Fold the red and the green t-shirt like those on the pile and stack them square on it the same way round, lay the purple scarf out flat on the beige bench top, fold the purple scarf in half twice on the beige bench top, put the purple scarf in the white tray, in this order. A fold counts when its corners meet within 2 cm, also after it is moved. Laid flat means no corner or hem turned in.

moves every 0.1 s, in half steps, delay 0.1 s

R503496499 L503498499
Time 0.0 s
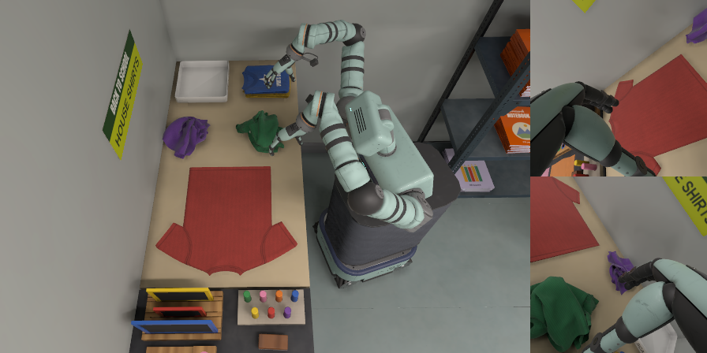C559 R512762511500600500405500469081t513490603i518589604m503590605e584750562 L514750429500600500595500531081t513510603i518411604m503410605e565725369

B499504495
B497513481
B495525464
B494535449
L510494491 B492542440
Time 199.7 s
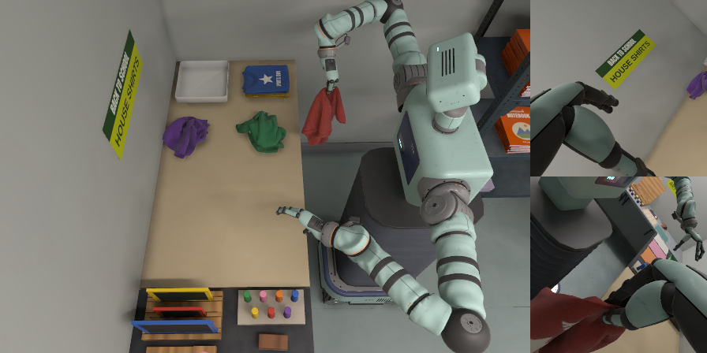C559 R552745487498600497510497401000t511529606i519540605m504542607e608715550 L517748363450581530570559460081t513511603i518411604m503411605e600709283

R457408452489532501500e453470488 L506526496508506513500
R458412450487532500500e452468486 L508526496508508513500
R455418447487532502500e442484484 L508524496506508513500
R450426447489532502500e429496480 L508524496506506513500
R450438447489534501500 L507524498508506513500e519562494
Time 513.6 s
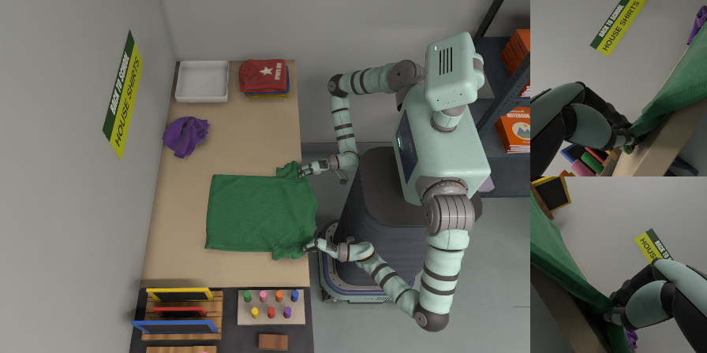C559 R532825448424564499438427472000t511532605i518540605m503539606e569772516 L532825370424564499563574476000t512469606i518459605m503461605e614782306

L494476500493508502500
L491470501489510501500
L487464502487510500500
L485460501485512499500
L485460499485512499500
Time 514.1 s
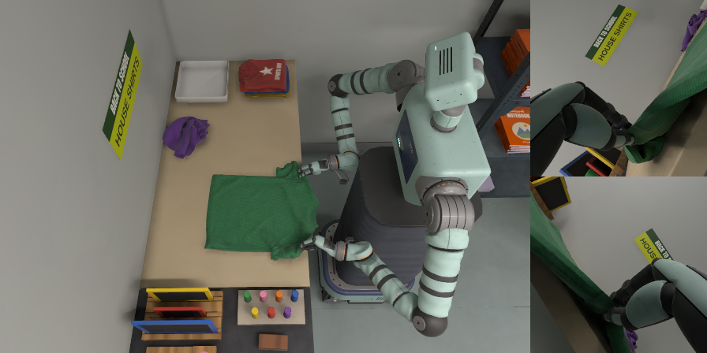C559 R532825448424564499438427472000t511532605i518540605m503539606e569772516 L529818371423564500560572464000t512469606i518459605m503461605e610778302

L485462501488510498500
L484462503490510499500e470470481
L484462503490508499500e468468483
L484464503491508497500
L489470502492506497500
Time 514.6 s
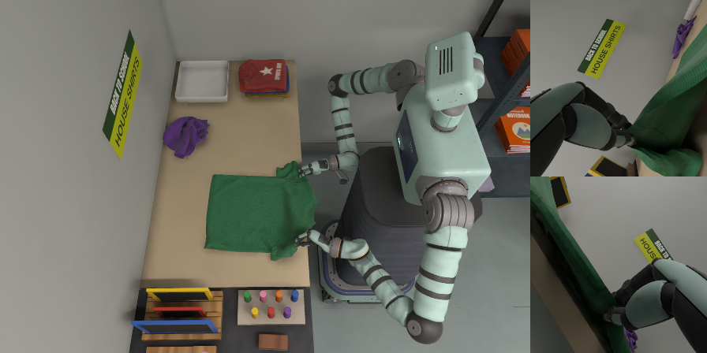C559 R532825448424564499438427472000t511532605i518540605m503539606e569772516 L524807371425566500557565450000t512469606i518459605m503461605e601768296

L493478502496504499500
L496488501
hold
hold
hold
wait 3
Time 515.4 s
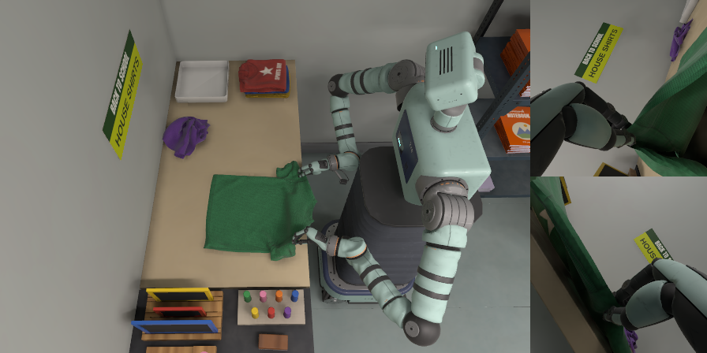C559 R532825448424564499438427472000t511532605i518540605m503539606e569772516 L523805371426567500557564448000t512469606i518459605m503461605e599766295

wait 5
L499492502
L495486502498502499500
L492480504
L490478505
L489476507
L490478505
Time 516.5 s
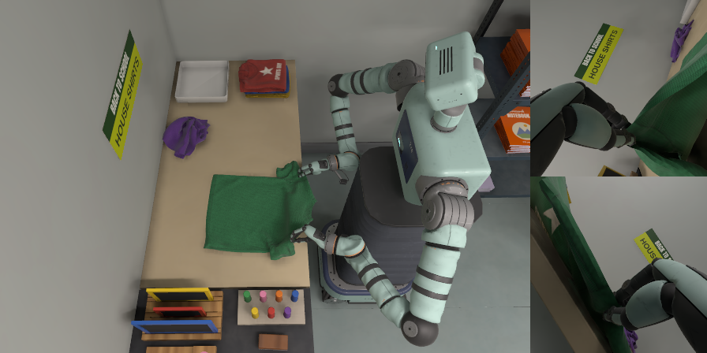C559 R532825448424564499438427472000t511532605i518540605m503539606e569772516 L521802372426567500557563447000t512469606i518459605m503461605e597765295

L492482504
L495486502
L497490501
hold
hold
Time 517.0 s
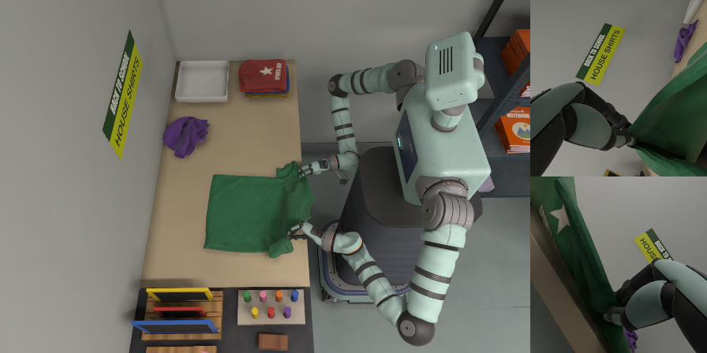C559 R532825448424564499438427472000t511532605i518540605m503539606e569772516 L518798373426567500557563447000t512469606i518459605m503461605e595764295

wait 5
L506506500502496501500
L511516499504494499500
L515522499508492501500
L517528499510490501500e521528513
L519530500511490499500
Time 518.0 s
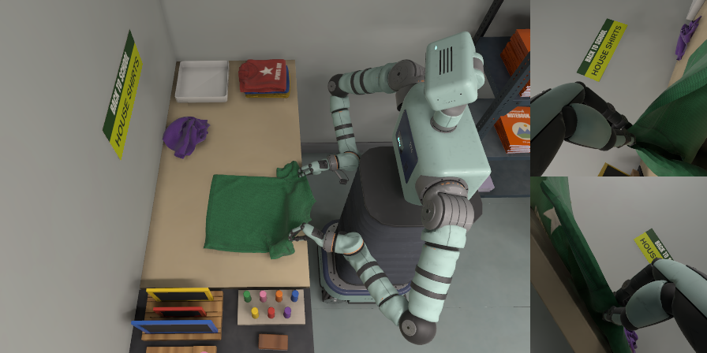C559 R532825448424564499438427472000t511532605i518540605m503539606e569772516 L520801372426567500559565452000t512469606i518459605m503461605e598768297

L520530498511490499500
L520530498510490501500
L520530498509490503500
L520532496509490503500
L520530496509492503500
